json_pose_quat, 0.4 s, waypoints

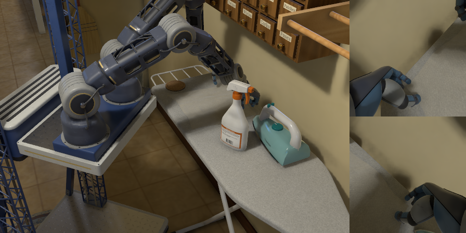R 644 382 916, -8 9 -99, 75 66 0, 20, tips 12 17 104, 12 62 105, 5 37 62, -8 34 56. L 478 545 910, 8 -9 -99, -74 -67 0, 19, tips 13 -17 104, 13 -62 106, 5 -36 63, -9 -34 55. Camera 889 -1002 1825, -31 76 -57, 93 37 -2
{"right": {"position": [0.644, 0.382, 0.916], "rotation": [0.054, -0.410, -0.910, -0.024], "gripper": 0.020, "thumb": [0.012, 0.017, 0.104], "index": [0.012, 0.062, 0.105], "middle": [0.005, 0.037, 0.062], "ring": [-0.008, 0.034, 0.056]}, "left": {"position": [0.478, 0.545, 0.910], "rotation": [0.026, 0.912, -0.405, 0.055], "gripper": 0.019, "thumb": [0.013, -0.017, 0.104], "index": [0.013, -0.062, 0.106], "middle": [0.005, -0.036, 0.063], "ring": [-0.009, -0.034, 0.055]}}

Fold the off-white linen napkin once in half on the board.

{"right": {"position": [0.647, 0.390, 0.900], "rotation": [0.053, -0.410, -0.910, -0.027], "thumb": [0.013, 0.017, 0.105], "index": [0.013, 0.062, 0.105], "middle": [0.005, 0.037, 0.063], "ring": [-0.009, 0.034, 0.056]}, "left": {"position": [0.492, 0.548, 0.900], "rotation": [0.024, 0.910, -0.409, 0.056], "gripper": 0.020, "index": [0.013, -0.063, 0.106], "middle": [0.005, -0.037, 0.063]}}
